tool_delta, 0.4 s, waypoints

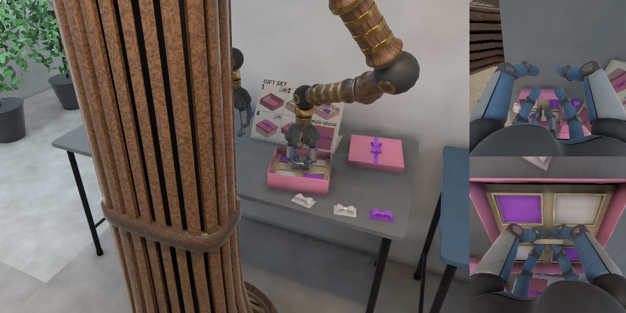R 238 799 1252, 2 100 -1, -51 1 86, 19, tips 0 -20 177, 19 0 177, 0 19 177, -19 0 177. L -19 685 1343, 0 100 0, -51 0 86, 54, tips 0 37 179, 37 0 179, 0 -37 179, -36 0 179. Base. Camera 858, -1 52 86, 100 3 0

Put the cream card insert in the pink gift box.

R500500499500500500505t500497500i503500500m500503500r497500500 L500499500500500500501t500500500i501500500m500499501r500500500 B500500500
